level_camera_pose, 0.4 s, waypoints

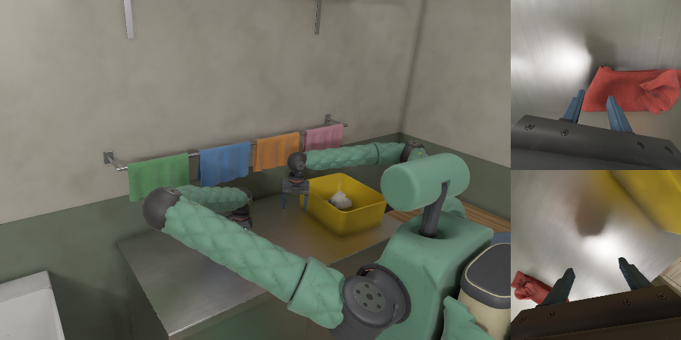R 192 806 1465, 0 100 0, 99 0 -13, 80. L -37 898 1308, 0 100 0, -27 0 96, 40. Base. Camera 948, 1 40 92, 100 -3 0
R548701616500600500599500487080 L491725577500600500473500596040 B500500500

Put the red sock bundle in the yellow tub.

L492731577500600500471500596041
